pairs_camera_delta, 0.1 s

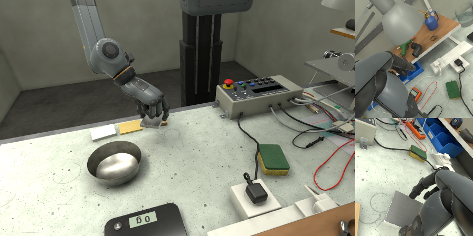R -72 -4 675, 7 79 61, 91 20 -36, 37, tips 16 7 124, 26 77 125, 6 44 64, -13 42 57. L 264 -304 497, 3 81 58, -28 -55 79, 96, tips 17 13 122, 29 -106 123, 6 -107 125, -18 -107 121. Camera 488, -3 -81 -58

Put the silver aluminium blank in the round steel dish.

R: position x=-33 y=+23 z=-32 rotation rx=-0.1 ry=+5.3 rz=+4.6 grip=-15 thumb thumb_x=+2 thumb_y=+16 thumb_z=+0 index index_x=-1 index_y=-15 index_z=-3 middle middle_x=+0 middle_y=+0 middle_z=+1 ring ring_x=+0 ring_y=+0 ring_z=+1 | L: position x=+1 y=+0 z=+0
